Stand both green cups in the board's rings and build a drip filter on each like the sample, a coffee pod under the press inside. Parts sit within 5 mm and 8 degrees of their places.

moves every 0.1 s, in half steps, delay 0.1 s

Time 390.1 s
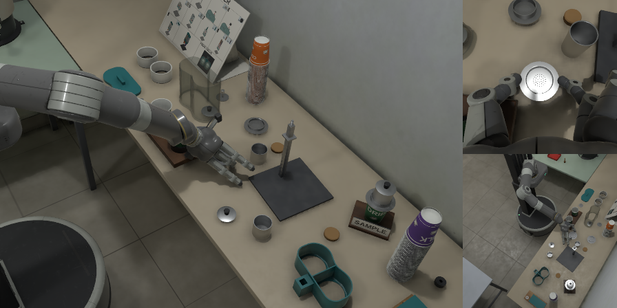C546 R510797534551576540562499422072t500451676i530625657m500546678r470625657e429674454

Rt500505500m500495500
Rt500505500m500495500
Rt500505500m500495500
Rt500505500m500495500
Rt500505500m500499500
Rt500505500
Rt500506500
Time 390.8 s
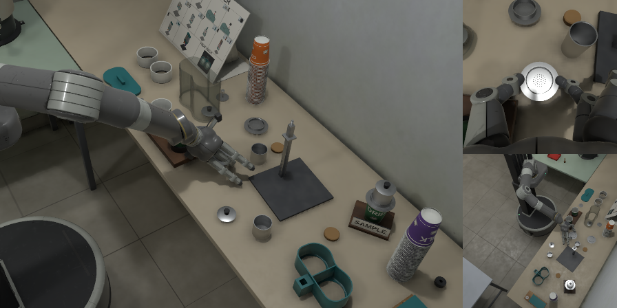C546 R510797534551576540562499422061t500458676i530625657m500542678r470625657e428674454

hold
Rt500502499m500498499
Rt500504499i500496504m500492499r500495504
Ri500493506r500493506
R499500498i500493506m500493499r500493506
R500482500i500493506r500492506
R499458503i500492506r500492506
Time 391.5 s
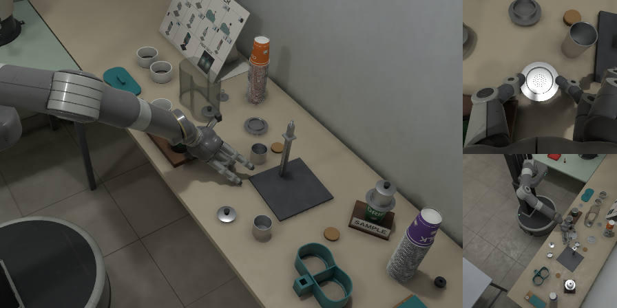C546 R510797534551576540562499422060t500459676i530619662m500542678r470619662e428674454

R493428508498502501500i500495504r500492506
R489412513498506501500r500492505
R479406524500512500500e471414526
R464412534500516500500i500501499e470424524
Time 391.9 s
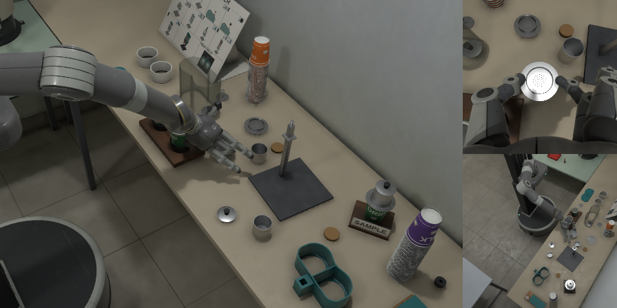C546 R509783535552577538560499420060t500459676i530613667m500542678r470609669e425660458

R449426543498520501500e473434525
R435440551498522501500e478446529
R423456554500520500500i500498502r500499501e483456531
R414466552500518500500e488464535
